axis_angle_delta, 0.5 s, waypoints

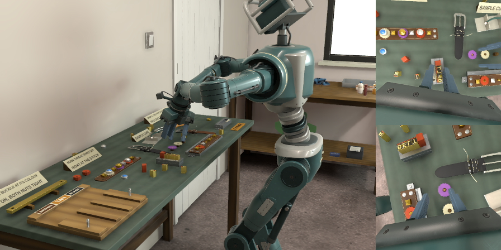R 435 119 56, 0 43 -90, 100 -3 -1, 49. L 399 289 124, 42 -11 -90, -25 -97 0, 23. Base. Camera -356 1813 632, 39 -88 -27, -92 -40 0

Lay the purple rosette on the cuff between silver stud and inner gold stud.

right position: 1.6 0.5 -1.7; rotation: 0.49 -0.74 -0.45 0.4
left position: 0.0 0.0 0.0
